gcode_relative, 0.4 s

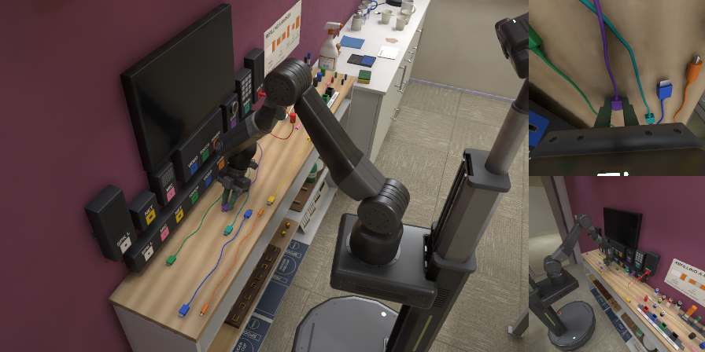R 565 -97 17, 17 39 -91, -92 40 0, 19. Base. Camera 173 894 1113, 19 -72 -67, -97 -25 0

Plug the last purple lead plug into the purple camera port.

G91 G1 X-2.2 Y-6.5 Z42.7 A0.0 B0.1 C-1.0 S0.0
